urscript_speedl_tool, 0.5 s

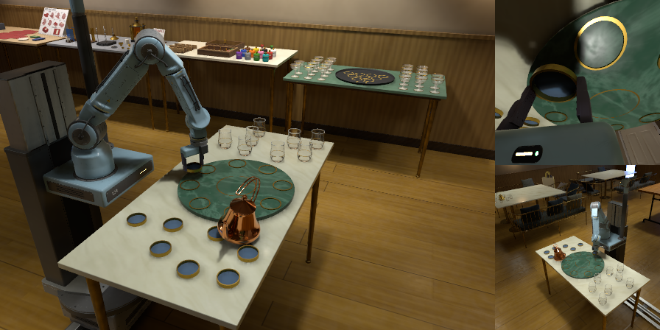R -191 754 1433, 1 100 0, 80 -1 60, 66. Base. Camera 827, 0 47 88, 100 0 0

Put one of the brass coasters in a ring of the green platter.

speedl(in_tool([0.049, 0.133, 0.023, 0.00, 0.00, 0.00]), a=5)
rq_move(42)
set_base([0.000, 0.000, 0.000])
